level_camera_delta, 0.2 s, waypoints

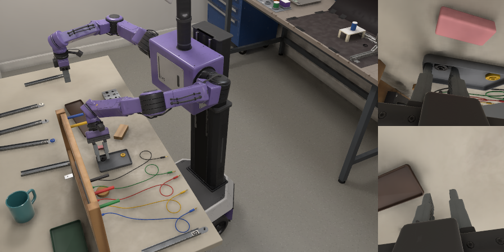R -620 1049 1651, 0 100 0, -36 0 93, 28. L -370 1147 1178, 21 81 -54, 93 0 36, 28. Base. Camera 1169, 0 64 77, 100 0 0

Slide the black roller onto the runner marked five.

L500500500500500500485 B500500500
